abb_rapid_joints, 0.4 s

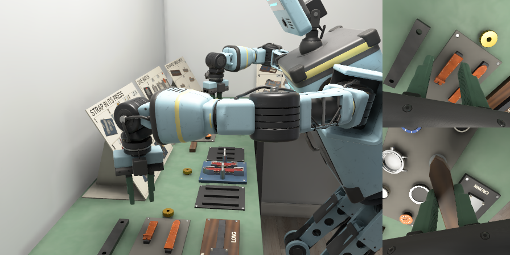R joints 143 75 -113 116 96 -89 88, 428 -393 104, 0 0 -100, -74 -67 0, 23. L joints 129 53 -105 74 99 -86 -51, 583 419 83, -1 -1 -100, -95 -32 1, 35. Torso joints 395. Base. Camera 379 1186 500, 10 -95 -30, -100 -10 -2
T_ROB_R: MoveAbsJ [143.1,74.9,-112.7,116.1,96.4,-89.1,87.8], vmax, fine, tool0;
T_ROB_R: g_MoveTo 22.8;
T_ROB_L: MoveAbsJ [128.5,52.8,-105.3,74.4,98.7,-86.0,-51.0], vmax, fine, tool0;
T_ROB_L: g_MoveTo 35.4;
Set_torso [395.4];
Set_base [0.0,0.0,0.0];

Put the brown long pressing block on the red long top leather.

T_ROB_R: MoveAbsJ [142.4,64.0,-112.4,122.2,98.9,-84.7,95.3], vmax, fine, tool0;
T_ROB_R: g_MoveTo 0.1;
T_ROB_L: MoveAbsJ [124.4,44.5,-105.2,46.7,100.7,-86.0,-86.3], vmax, fine, tool0;
Set_base [-0.1,0.0,0.0];
